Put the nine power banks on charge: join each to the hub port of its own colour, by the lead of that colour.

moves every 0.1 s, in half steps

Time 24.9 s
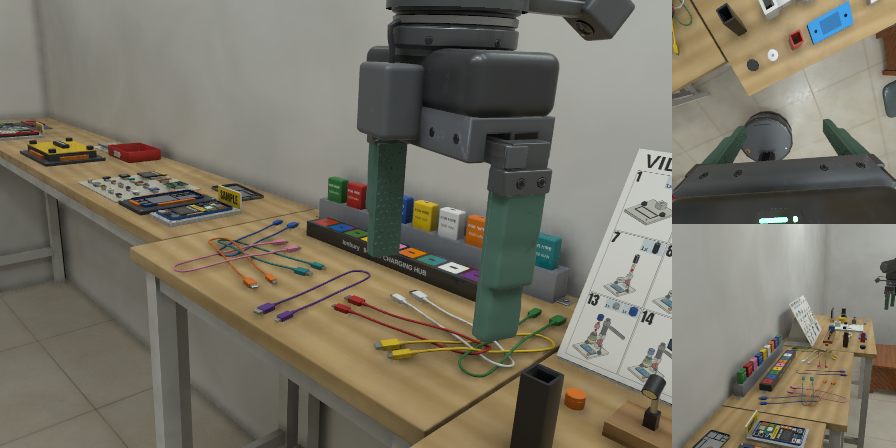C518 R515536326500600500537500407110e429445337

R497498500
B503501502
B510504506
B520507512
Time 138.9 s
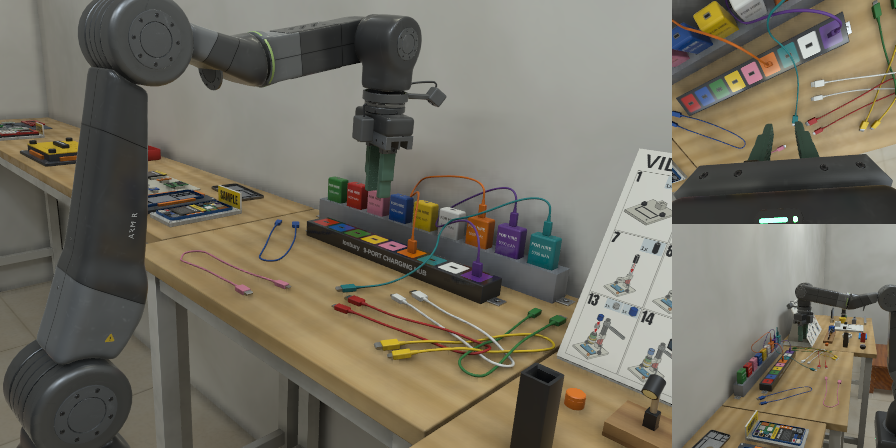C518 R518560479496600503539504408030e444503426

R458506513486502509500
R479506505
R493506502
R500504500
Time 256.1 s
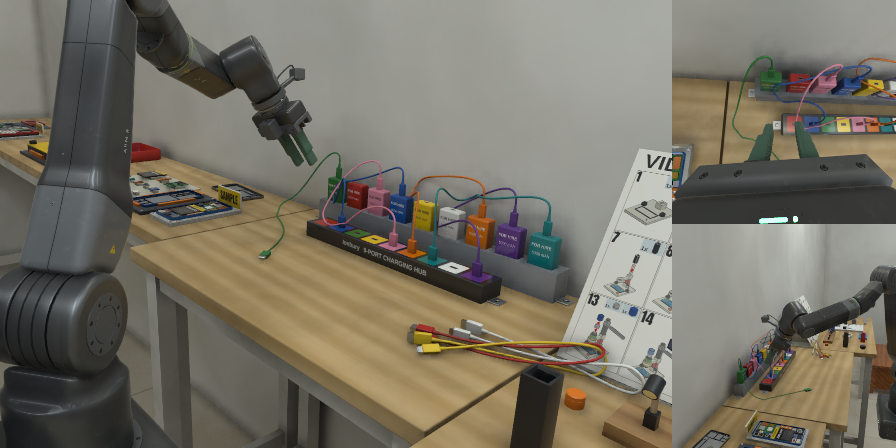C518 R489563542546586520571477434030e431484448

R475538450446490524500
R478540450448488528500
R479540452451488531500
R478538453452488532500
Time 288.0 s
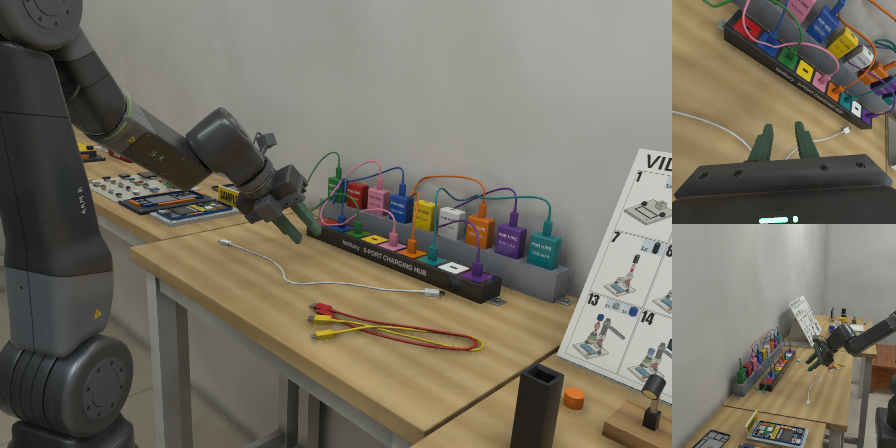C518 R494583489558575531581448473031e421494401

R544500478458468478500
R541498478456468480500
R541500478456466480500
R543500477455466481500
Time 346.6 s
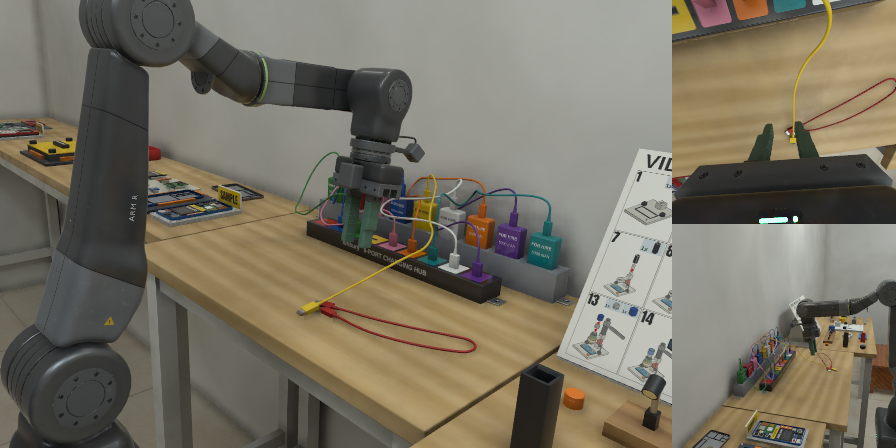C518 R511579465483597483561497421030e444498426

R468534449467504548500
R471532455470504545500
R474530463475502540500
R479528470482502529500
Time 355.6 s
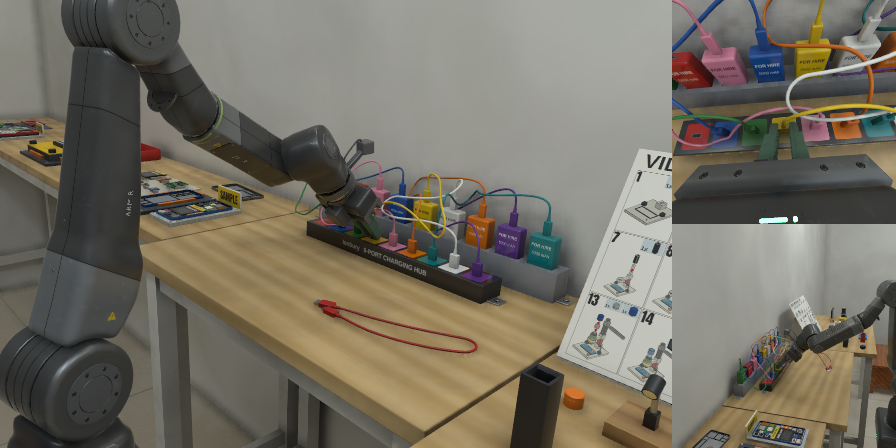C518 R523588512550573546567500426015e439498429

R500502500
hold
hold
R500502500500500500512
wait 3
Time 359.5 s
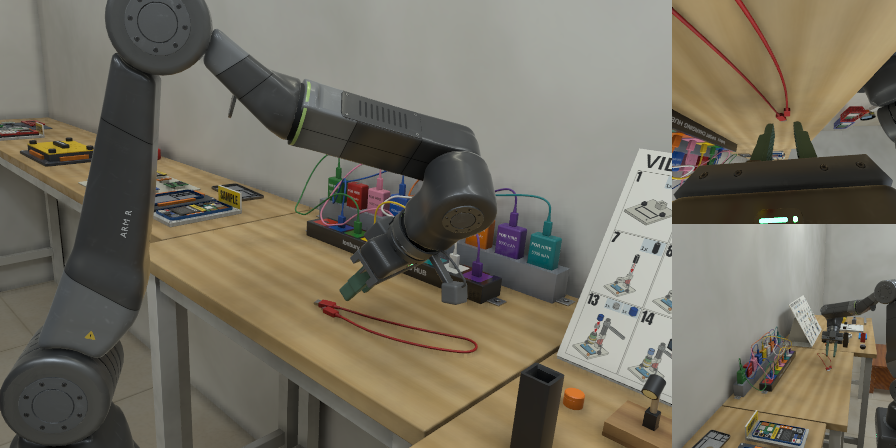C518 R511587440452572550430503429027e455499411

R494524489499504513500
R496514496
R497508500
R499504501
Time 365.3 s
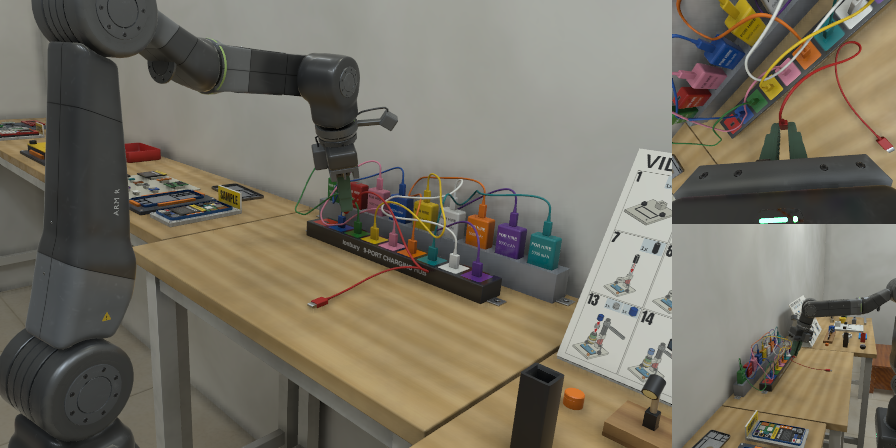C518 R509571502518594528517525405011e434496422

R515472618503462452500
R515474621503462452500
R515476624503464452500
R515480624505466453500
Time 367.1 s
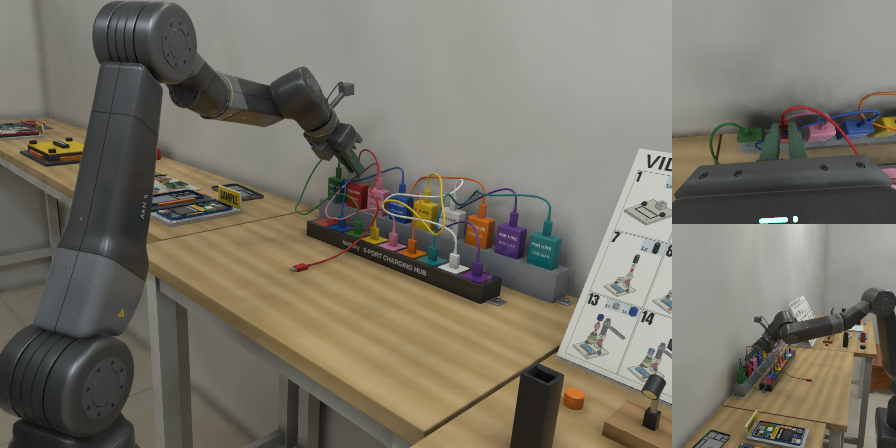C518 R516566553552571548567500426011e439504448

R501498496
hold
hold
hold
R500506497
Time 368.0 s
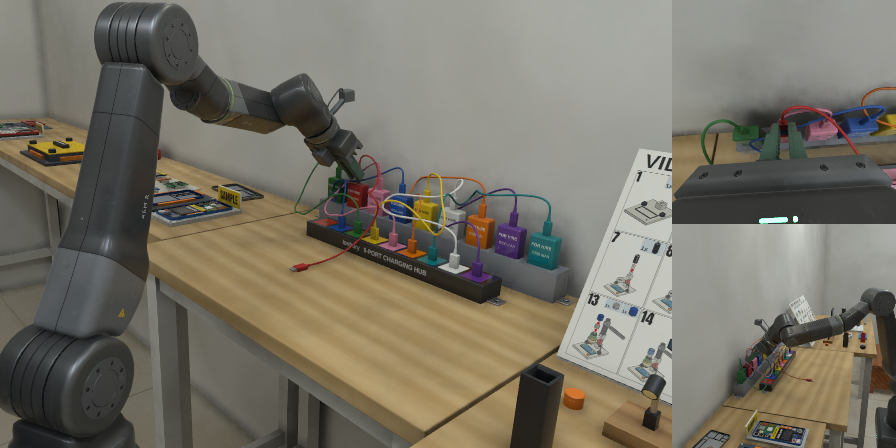C518 R516569553552571548567500426011e440505449

R499510499
R499512499
R500516497
R500518497
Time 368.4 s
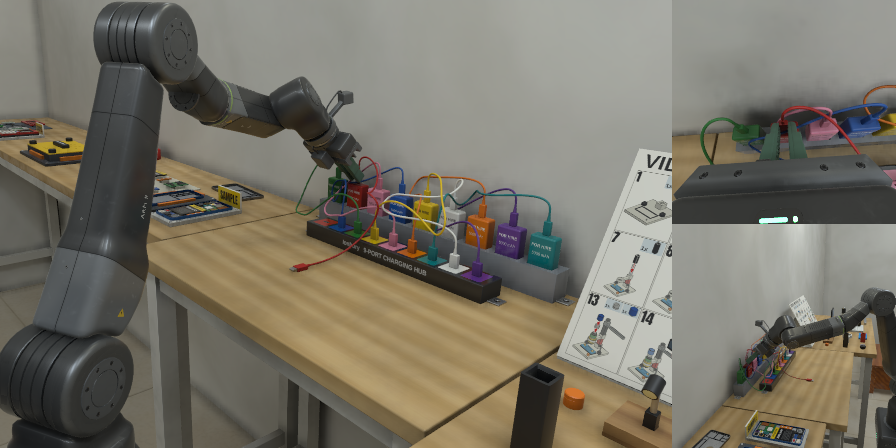C518 R516570553553570549568500426011e440505449

R500522497
R501526499
R501530499
R500528497496500502500
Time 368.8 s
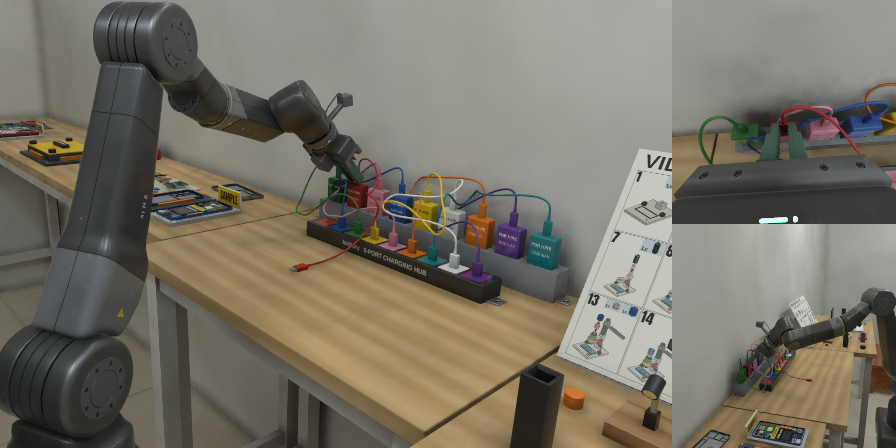C518 R516571553553569550568501426011e440505449

R501526499
R501516499
R501504499
R501502499
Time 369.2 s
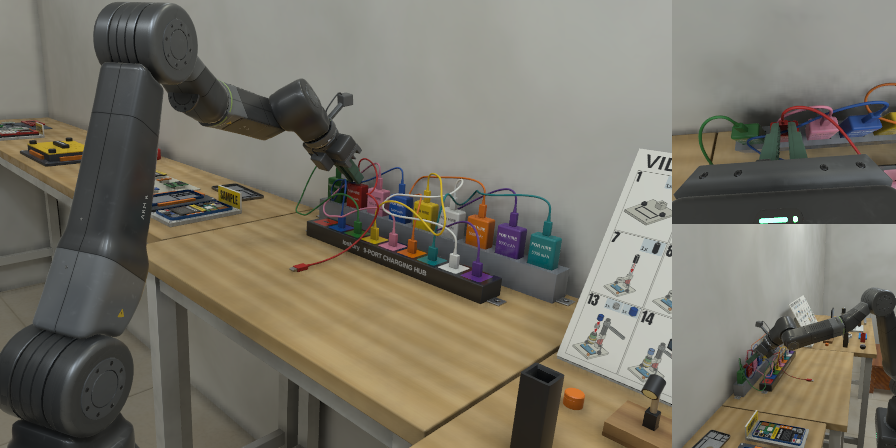C518 R516571553552570548568501426011e440505449

hold
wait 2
R500498497500500500500
hold
hold
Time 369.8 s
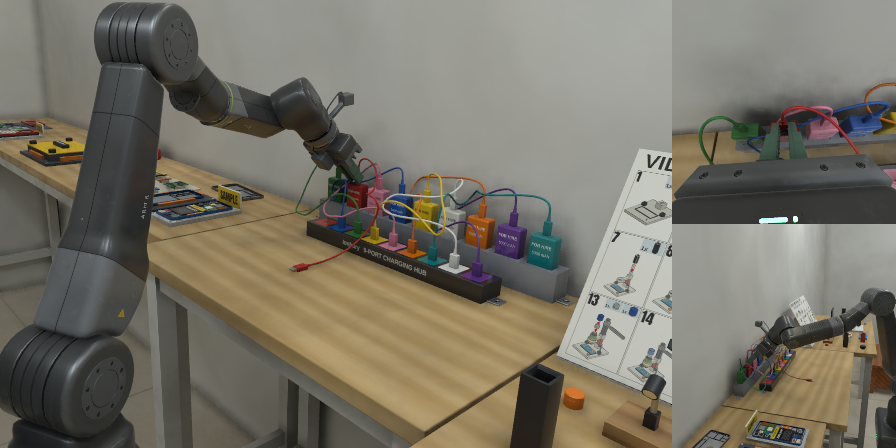C518 R516571553552571548568501426011e440505449

hold
R501500499500500500519
hold
hold
hold
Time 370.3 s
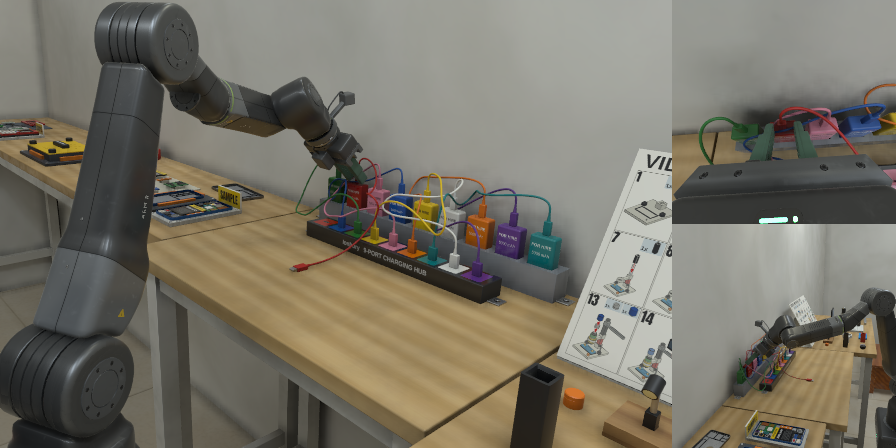C518 R516571552552571548568501426030e440505449

hold
R499500499
R497498497
R493492493499500499500
R486482485
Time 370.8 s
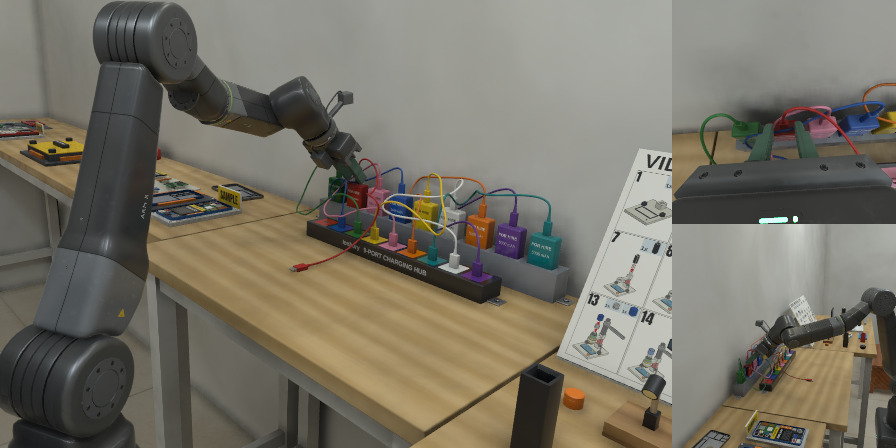C518 R515570552552571548568500426030e440504448

R478468477
R469456469
R461448465
R462454455497502503500
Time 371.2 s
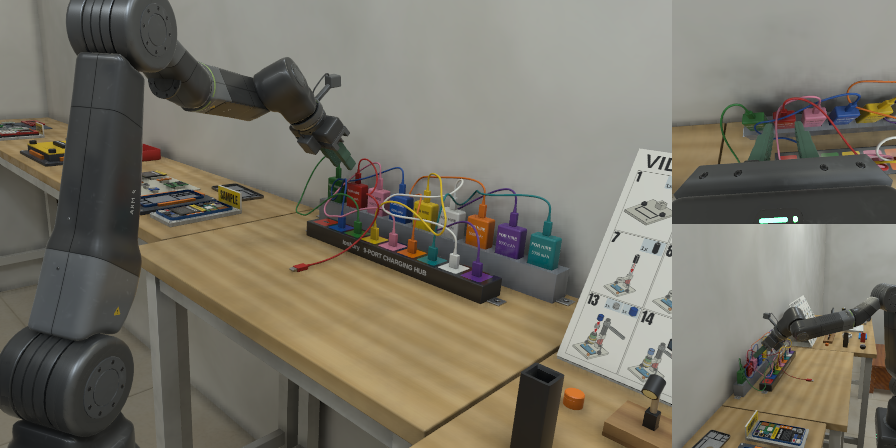C518 R508561545552571548568500426030e435501440

R467472441488504511500
R474496428477508520500
R482520422467510527500
R487536421461510535500
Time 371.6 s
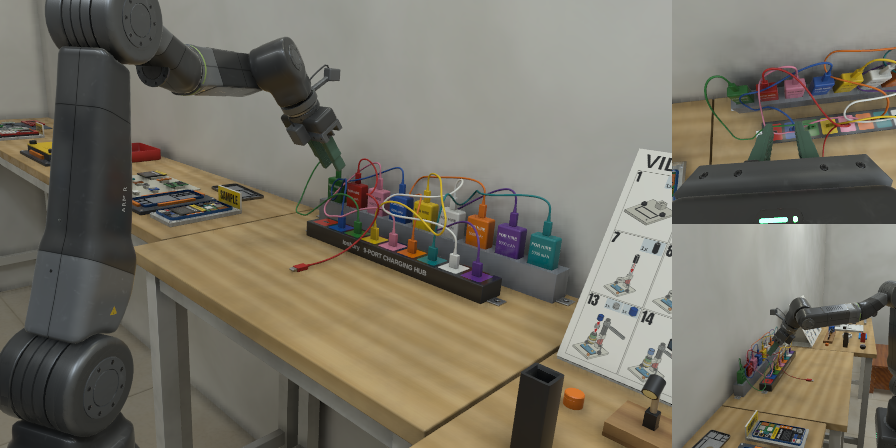C518 R503561530542585530563496423030e433498433

R492544425460508539500
R494546430461506540500
R492546431462506542500
R491544435464504546500
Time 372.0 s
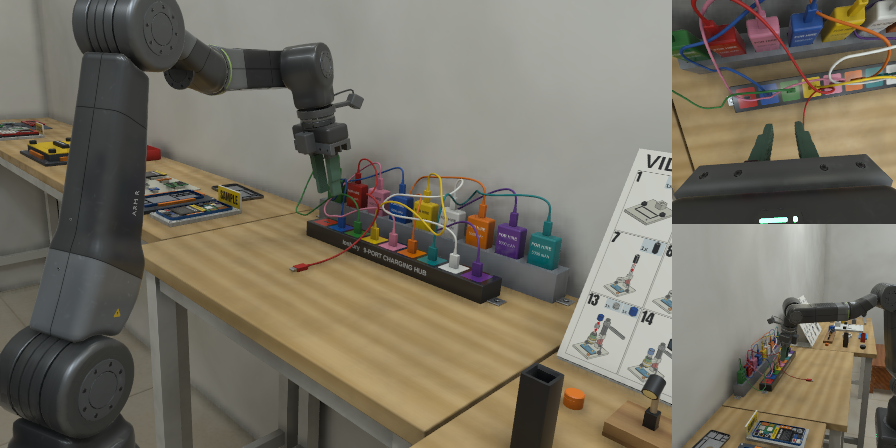C518 R501571515515599503562493421030e438500438

R491544438466500547500
R493544442468498547500
R492544447471498547500
R492542449473498545500
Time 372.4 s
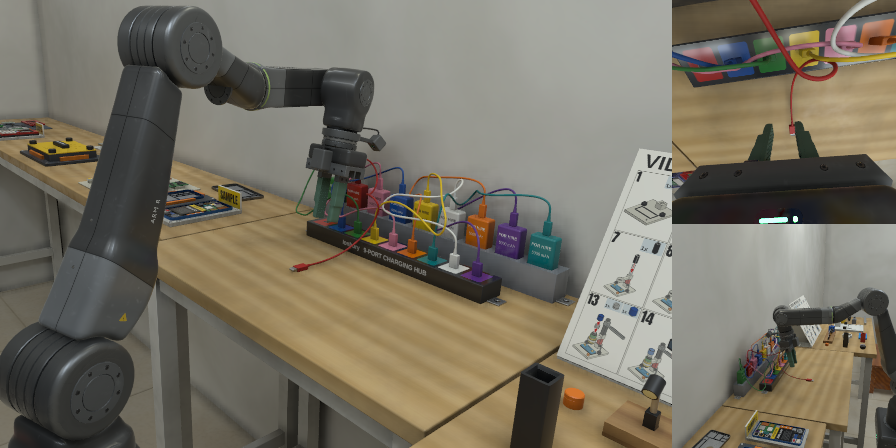C518 R499581503481596481564498423030e448505446

R491540457476498538500
R491536468480500531500
R492534476485500519500
R495528485491500510500
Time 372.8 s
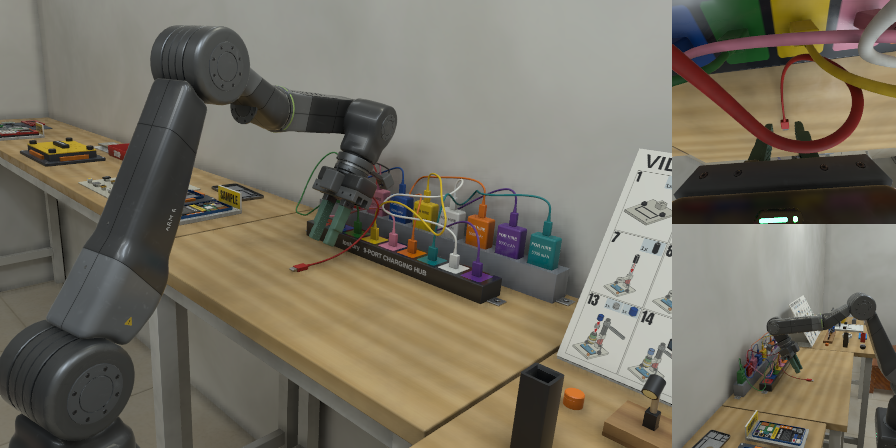C518 R498589497463587468565500424030e456511453

R495516490
R498508496
R500504497
hold
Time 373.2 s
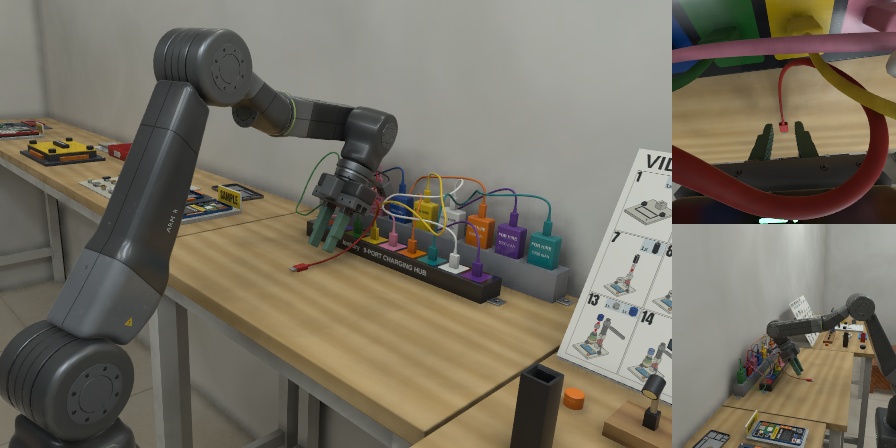C518 R497591496462587468565500424030e457512454

R500500500
R500500500
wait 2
R488504489
R475508480
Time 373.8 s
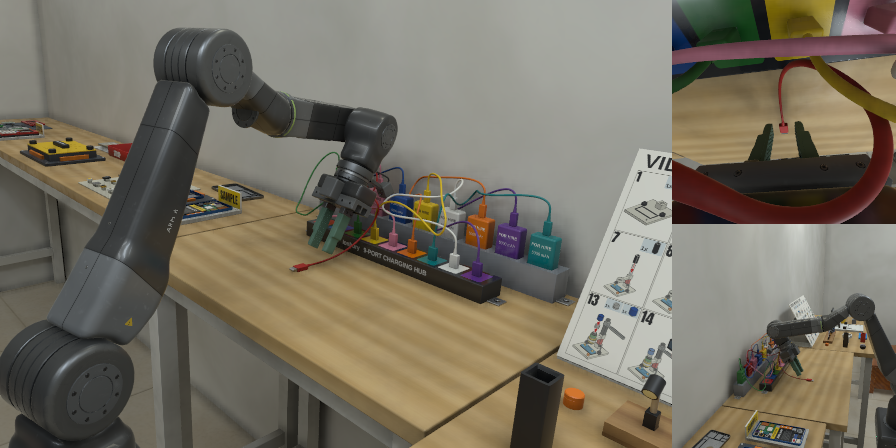C518 R497591496462587468565500424030e456511453

R469510475500502500500
R469514475
R476514479
R484514485
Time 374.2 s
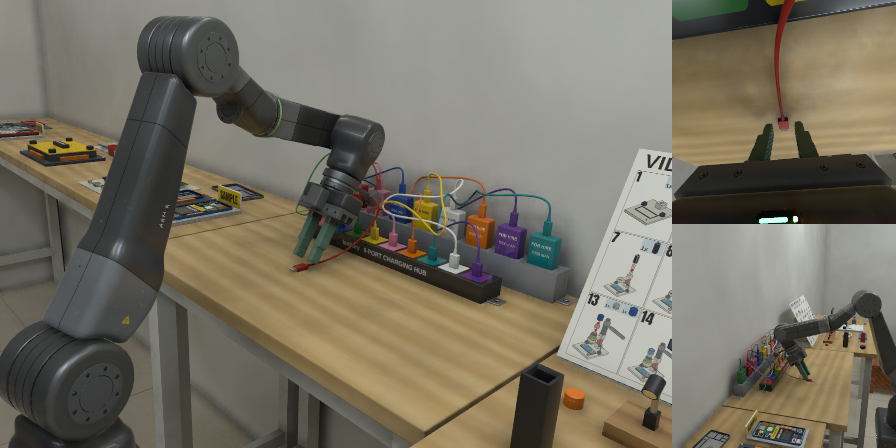C518 R491594491462587468564500423030e453508449

R493514493
R497512497
R499510499
R499508499
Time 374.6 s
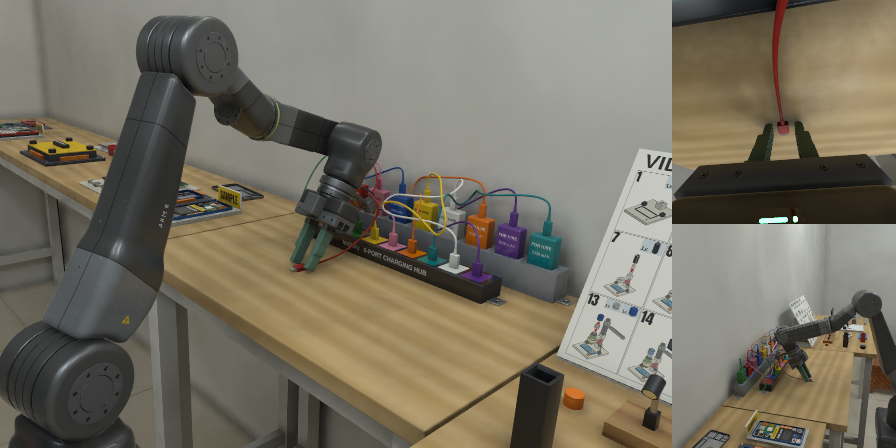C518 R490597490462587468564500423030e453508449

hold
hold
R499502499500500500470
hold
R499500499
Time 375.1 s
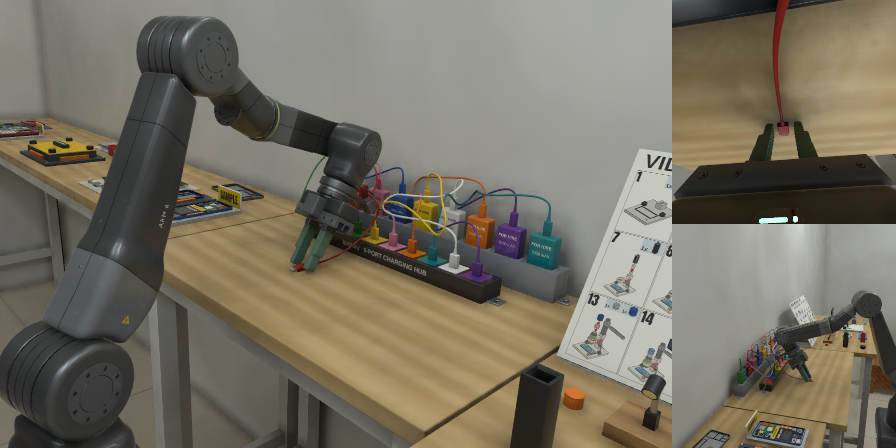C518 R490597490461586468564500423018e453508450

hold
hold
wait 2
R499494499
R499486499
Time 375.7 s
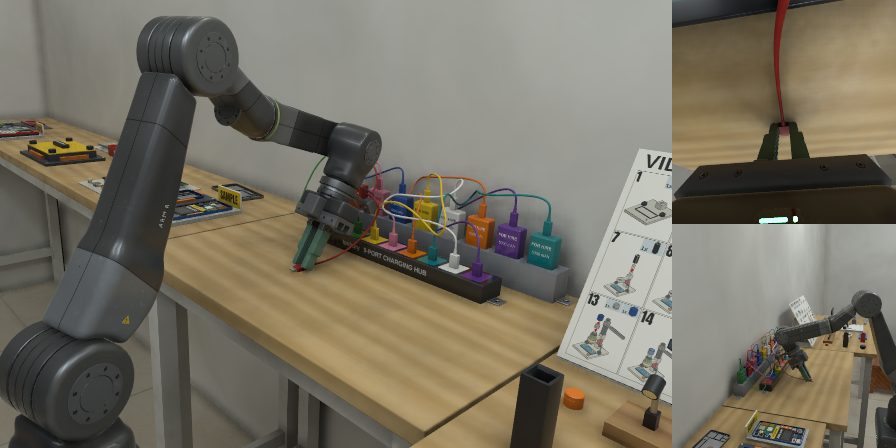C518 R490597490461586468564500423015e453508449

R499474499
R499466499500500497500
R502464504502502489500
R503466508504502477500
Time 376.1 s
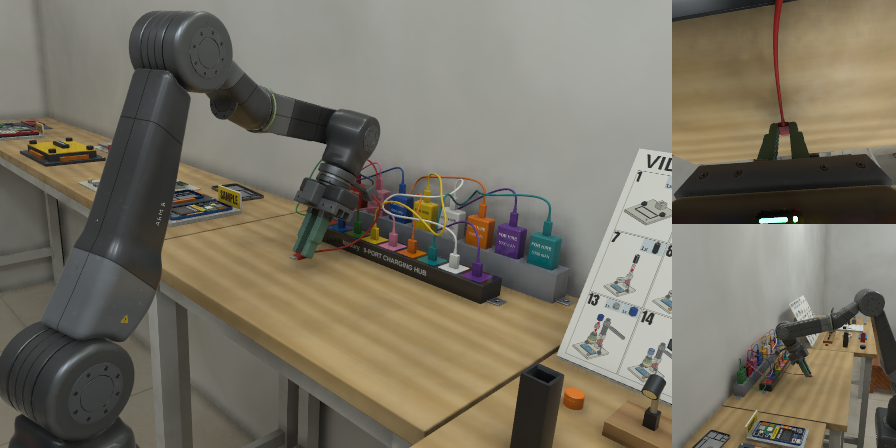C518 R490591491465588468564498423015e450506447

R505472512502502462500
R506480514499504450500
R507486517500504446500
R508488518501502445500
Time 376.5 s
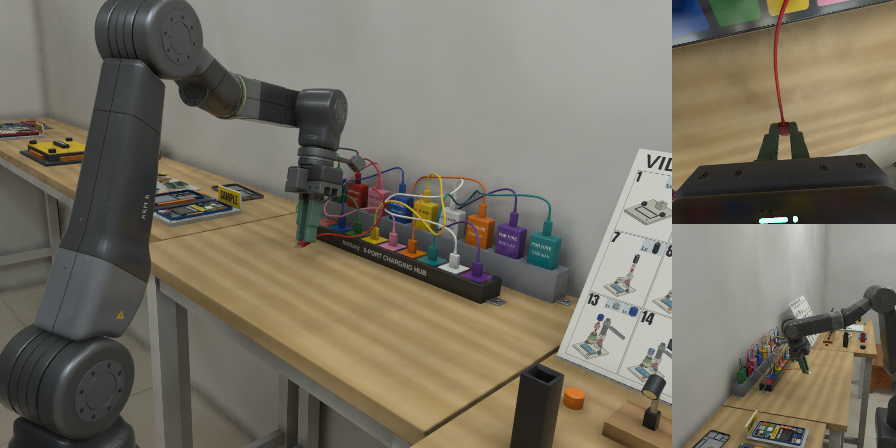C518 R491586494495595469558478421015e441502442

R508488521506500443500
R508488524510498444500
R507488525514496445500
R507488528517492445500
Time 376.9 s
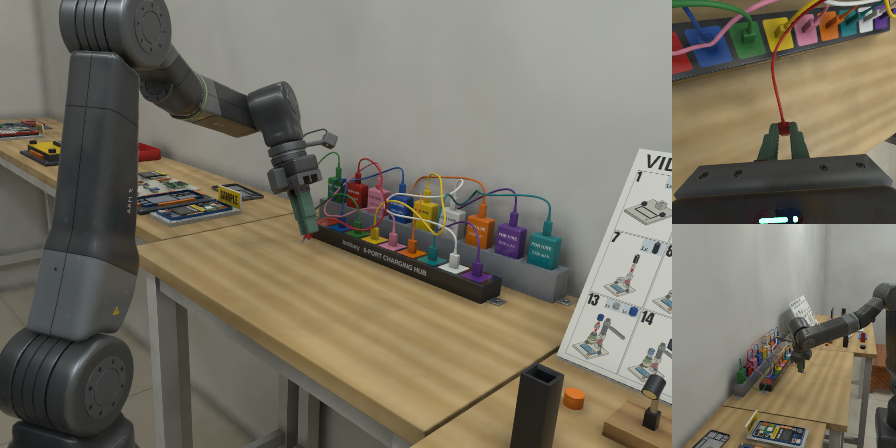C518 R493584500534591475545461420015e433500438

R507486531520488448500
R506486532524486452500
R505488537529482456500
R504488541533478460500
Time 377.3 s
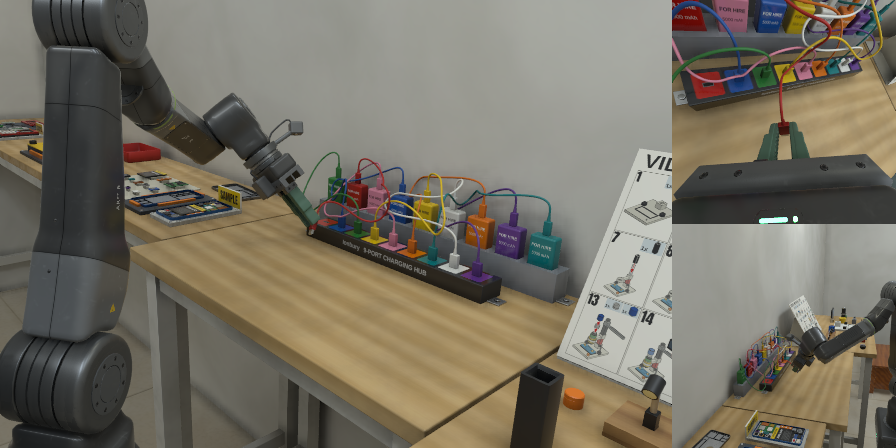C518 R494581507567575495539460417015e428498433

R501488547538474467500
R498490550543470474500
R496492555544468484500
R496494558544466494500
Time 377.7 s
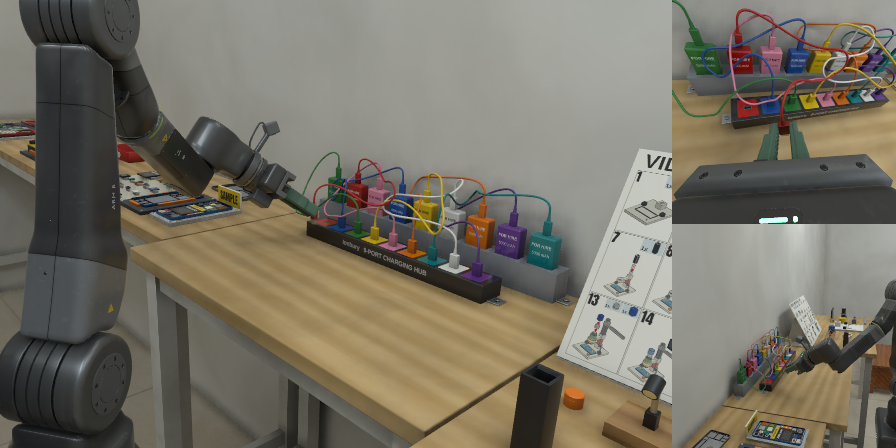C518 R494579519577556530550477416015e428497428

R499498558538468505500
R501502552530472511500
R509506546519482509500
R519510539510490507500
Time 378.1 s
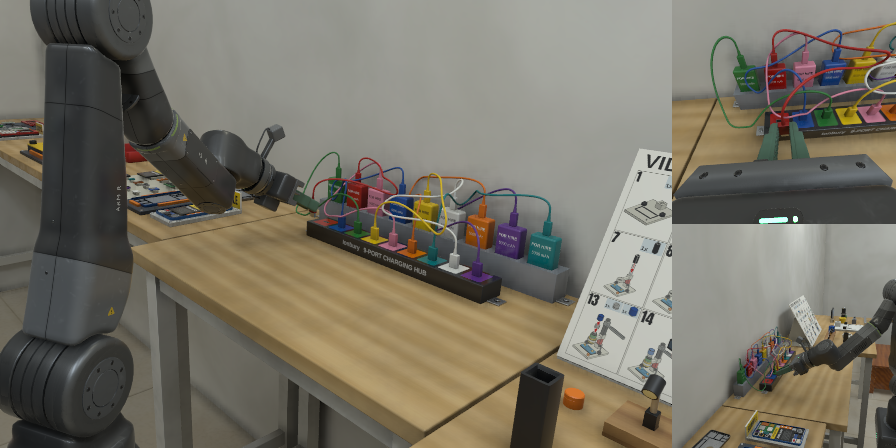C518 R493580530566550556566497425015e432497429

R523506531
R524502521
R522500517
R520502513
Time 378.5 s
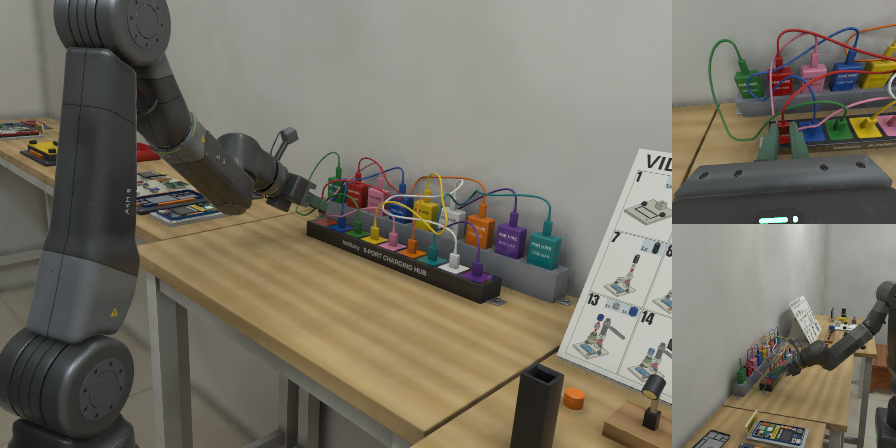C518 R498582536564550558568500426015e435499434

R513500509
R506500505
hold
R501498499
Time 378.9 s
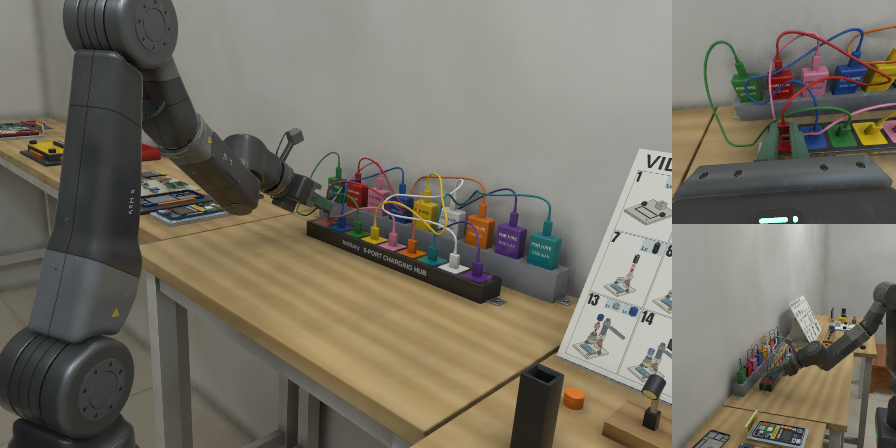C518 R500582538564550558567500426015e436499435

hold
hold
hold
hold
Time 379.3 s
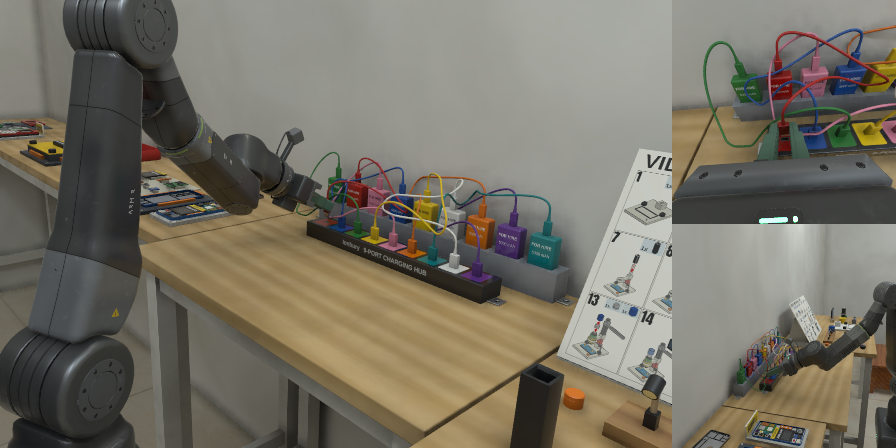C518 R500582538564550558567500426015e436499435

hold
R500506500
R500512500
R499514499
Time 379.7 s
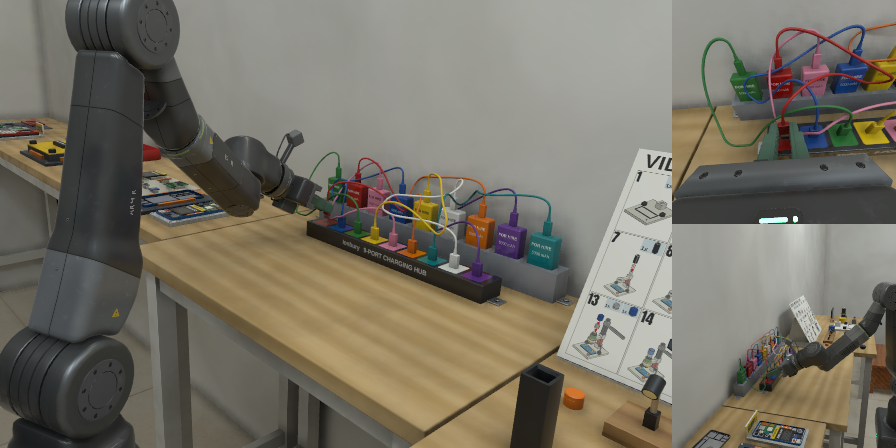C518 R500583538564550558567500426015e437500436

R500510497
R500510497
R500510497
R500512500
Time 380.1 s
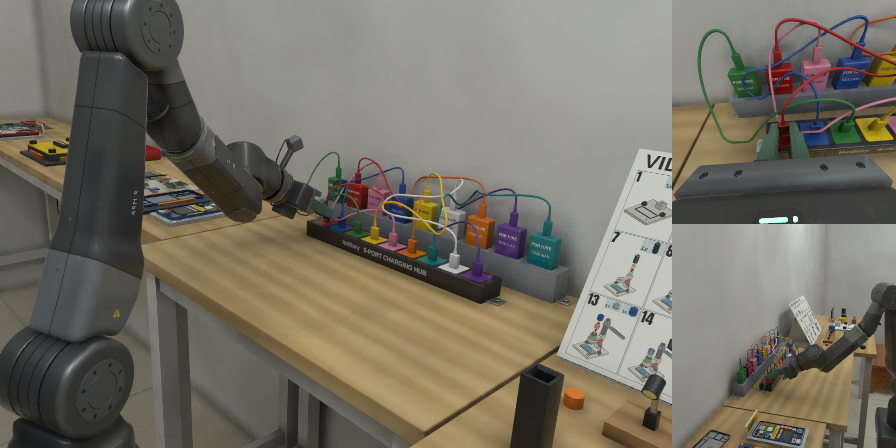C518 R500586538564549558567500426015e438500437

R501514499
R501516499
R501518499
R501518499
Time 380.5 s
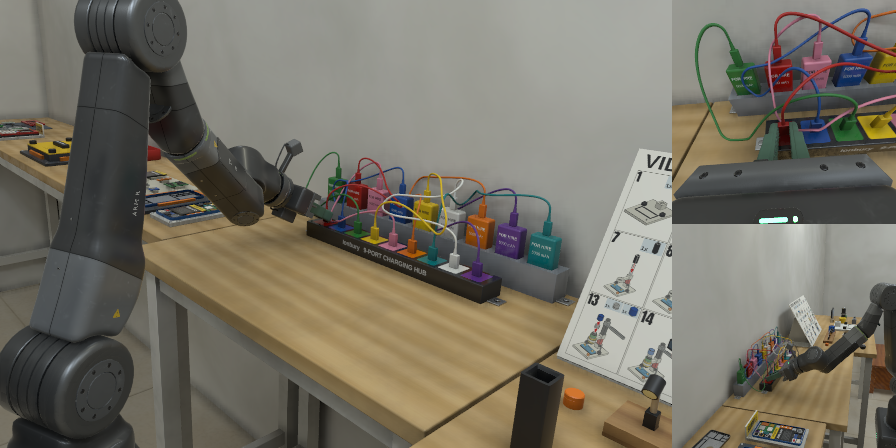C518 R500587538565549559567500426015e439500438

R501520499
R501524499
R501526499
hold
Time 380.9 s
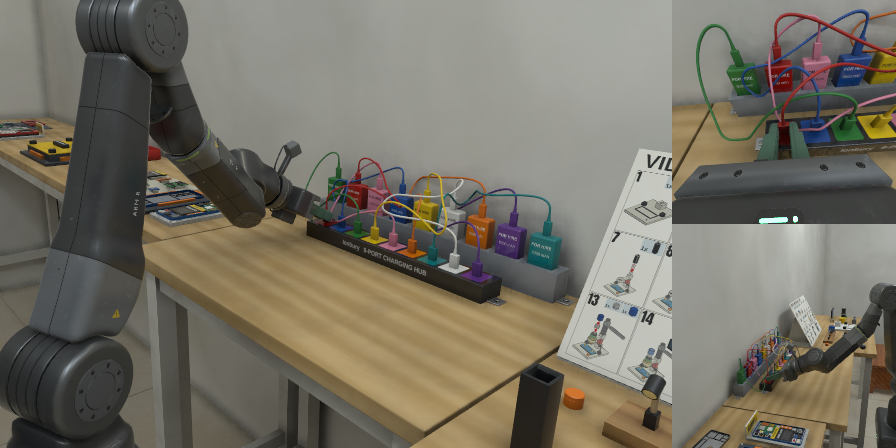C518 R500587538565547559567500426015e439500438

hold
R500514500
R500502500
R501500499
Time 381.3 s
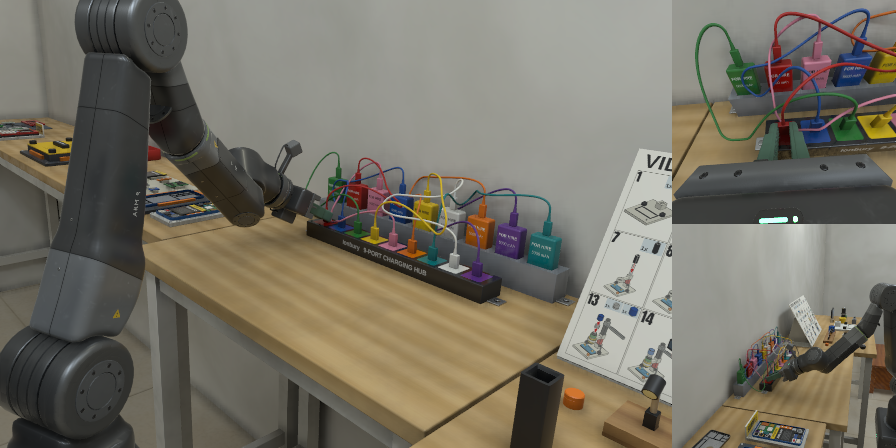C518 R500587538565549559567500426015e439500438

hold
hold
R501500499500500500511
hold
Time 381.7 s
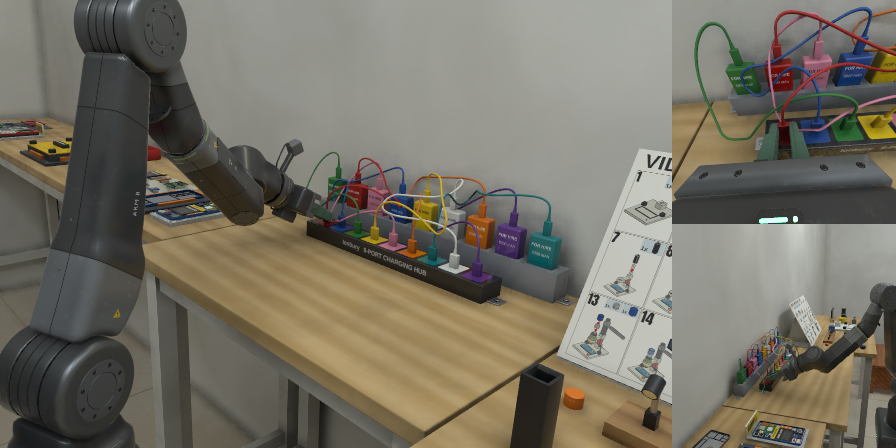C518 R500587538564550559568500426015e439500438

hold
hold
hold
R499498499
R496496496
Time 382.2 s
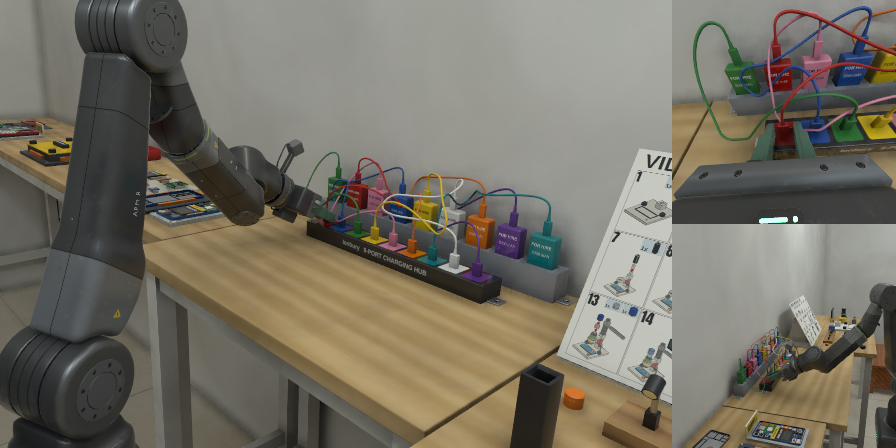C518 R500587538564550558567500426026e439500438

R490490491
R479482481
R470476470
R461468462
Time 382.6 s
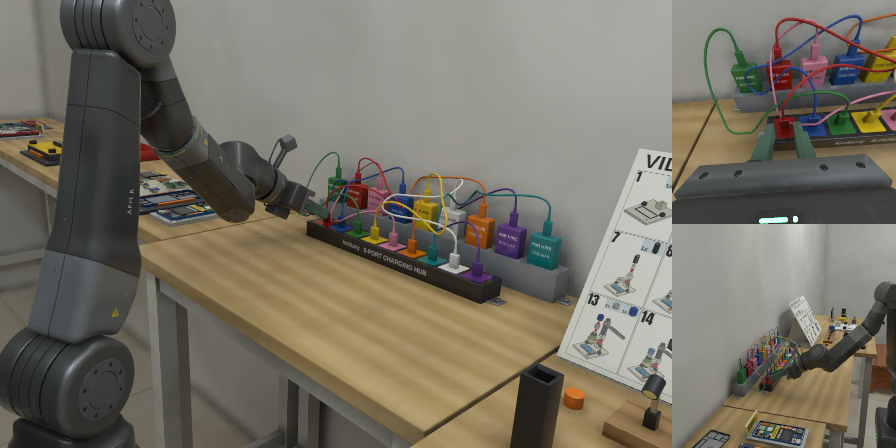C518 R496584534564550559567500426026e435498433

R452464457
R458462451497500500500
R472460448494500500500
R492464449490502499500
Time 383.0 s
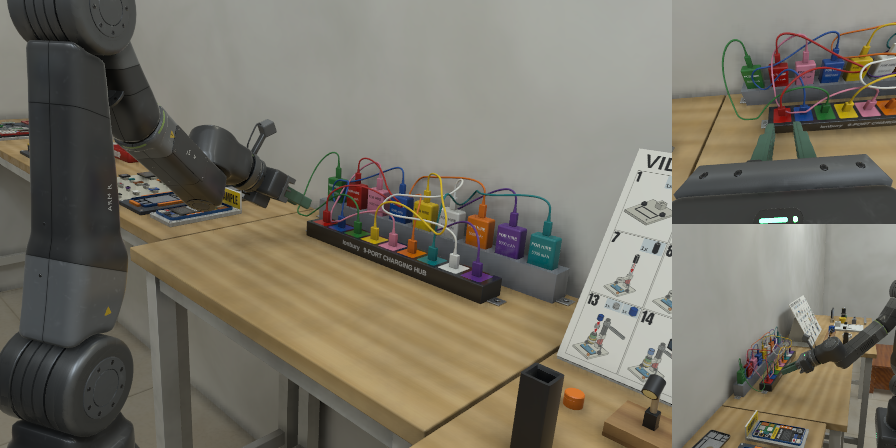C518 R488576524564551558568499426026e428495419

R509472451485504502500
R522478455481504507500
R528480458482504511500
R530480457484502515500
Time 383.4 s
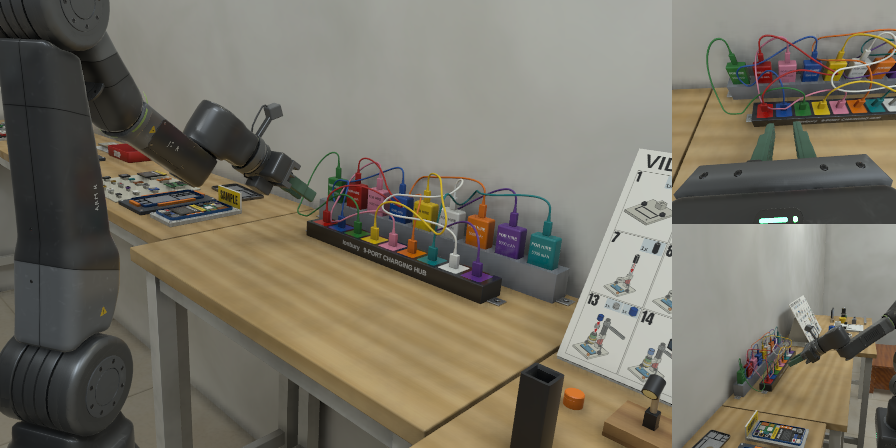C518 R491571514563560550566492425026e424494411

R532480456487500518500
R527478455494498519500
R525476455498498517500
R518474457501498511500
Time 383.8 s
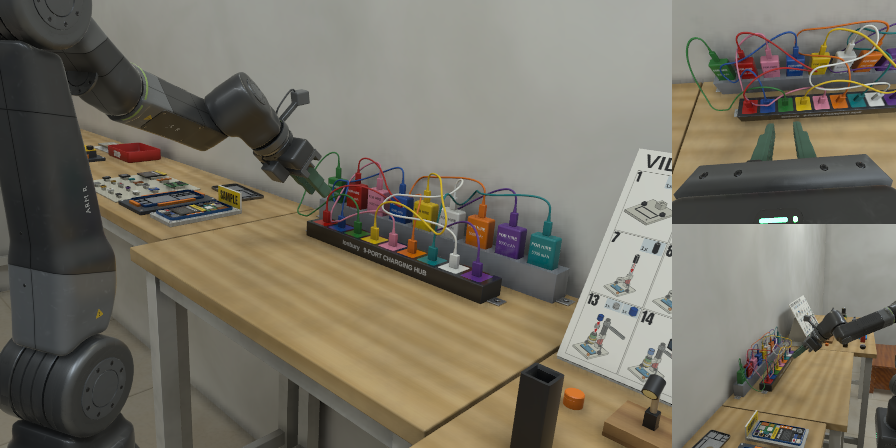C518 R498566505554570547568497427026e422494404

R511476464503500506500
R504482474
R502492489500502500500
hold
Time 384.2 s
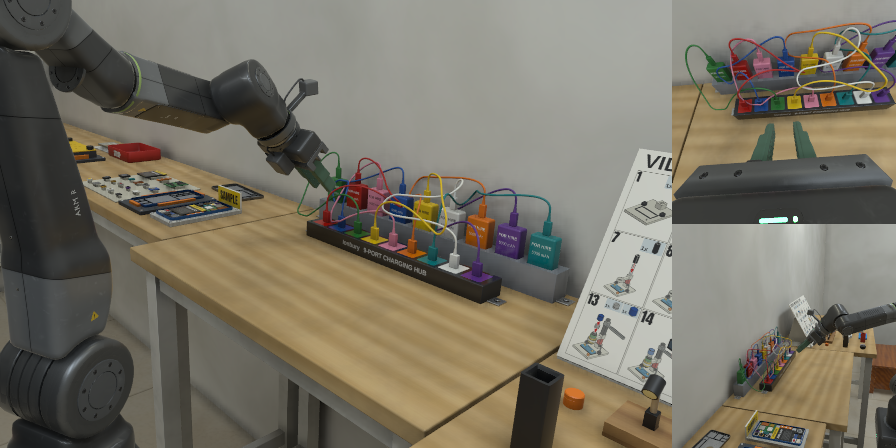C518 R499562499552571548568500427026e420494399

hold
hold
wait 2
R500502500
hold
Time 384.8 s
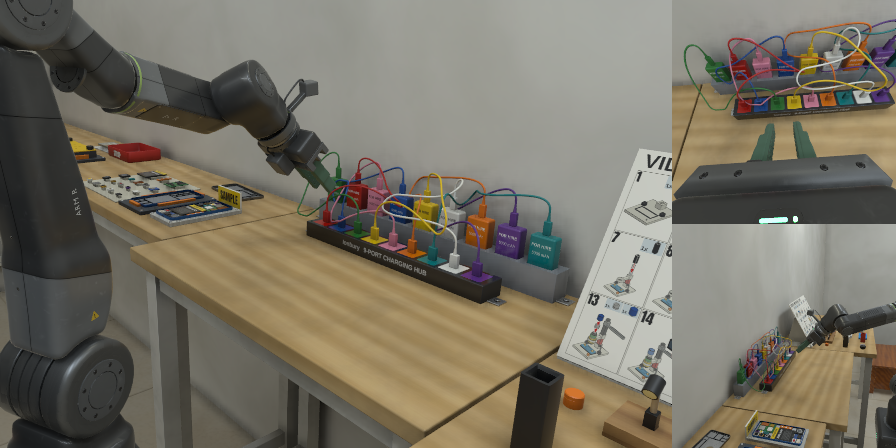C518 R499563499552571548568500426026e420494399

hold
hold
R499488486501500499540
R500480473501500499540
R500478467500500500540
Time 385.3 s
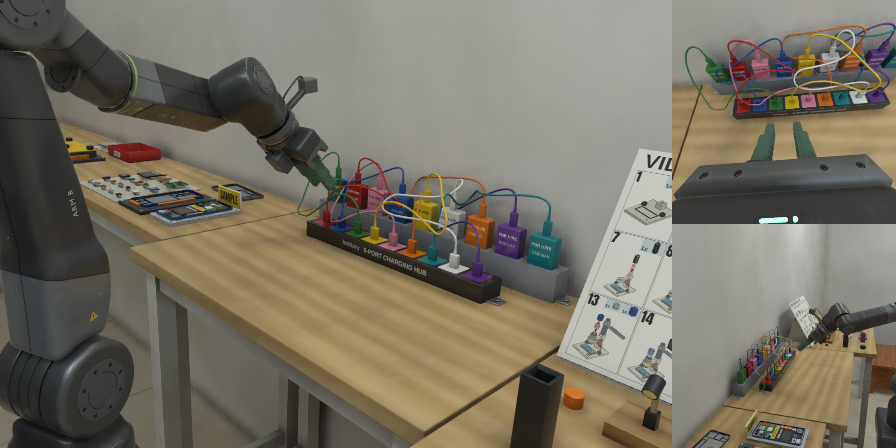C518 R499560497552570548568500426032e418494396

R500480473499500501540
R500484479500500500540
R501490484500502500540
R500496492500502500525
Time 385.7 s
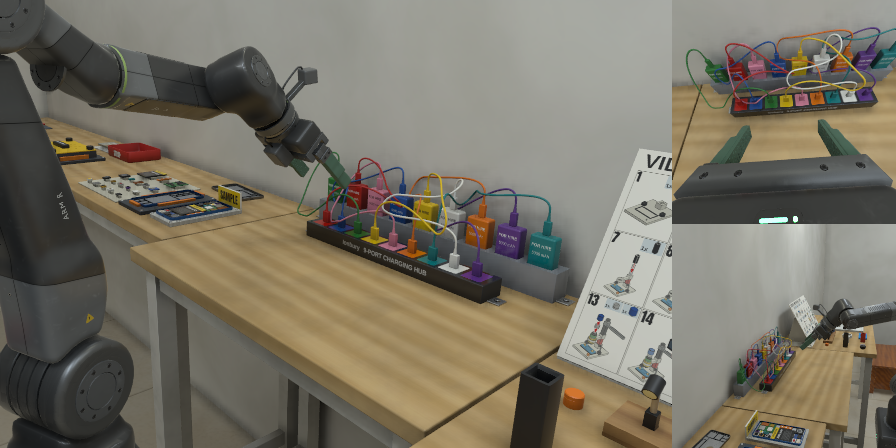C518 R499557492552571548567500426105e416495392

R500496497500500500500
hold
hold
hold
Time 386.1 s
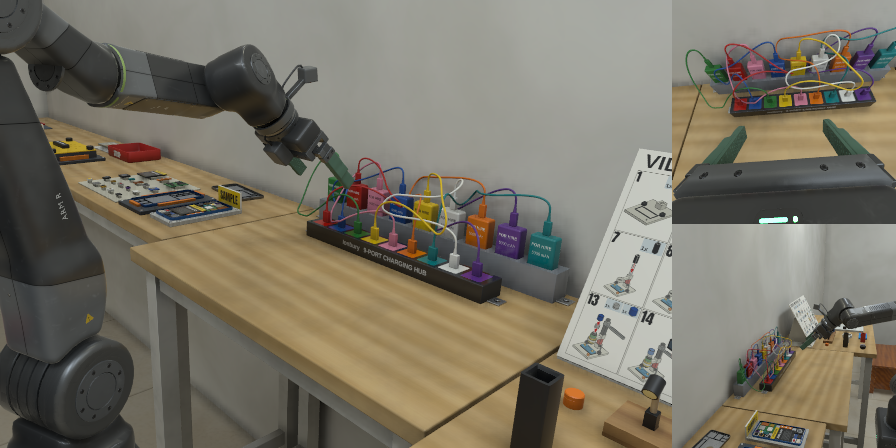C518 R499557491552571548567500426110e416495391

hold
hold
hold
hold
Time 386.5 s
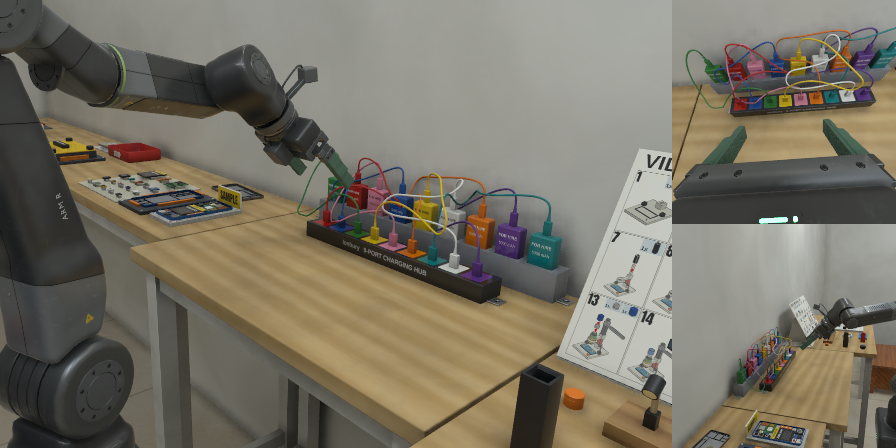C518 R499557491552571548567500426110e416495391

hold
hold
hold
hold
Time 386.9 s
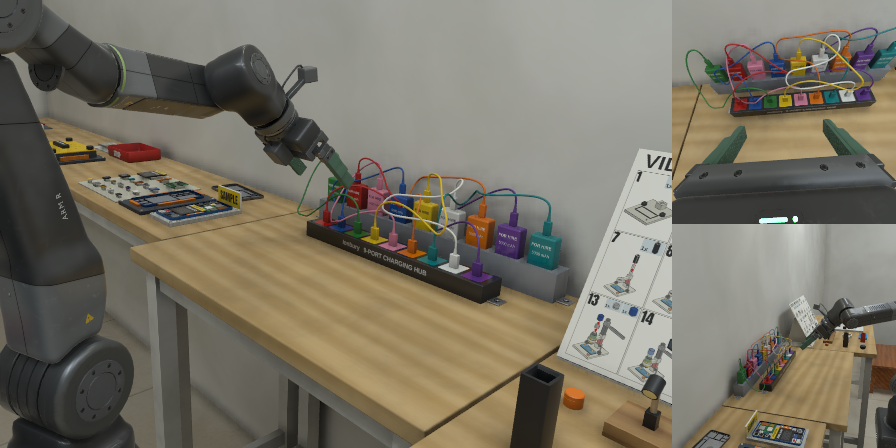C518 R499557491552571548567500426110e416495391

done
